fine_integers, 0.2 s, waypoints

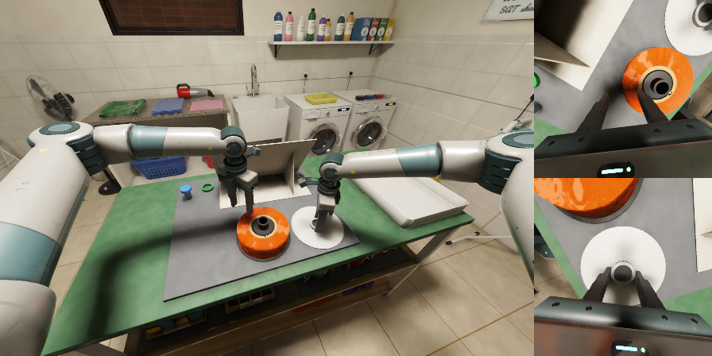R 603 -152 33, 0 0 -100, 99 -13 0, 55. L 584 135 114, 1 -1 -100, -50 -87 1, 65. Base. Camera 143 6 597, 79 7 -61, 9 -100 0
60332,-15169,3256,-23576,-20691,18,5500,58376,13541,11361,30268,-8122,121,6490,0,0,0

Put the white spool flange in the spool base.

60305,-15077,3069,-23585,-20709,-27,1524,58606,20795,12947,31283,-2128,127,6890,-5,-8,0
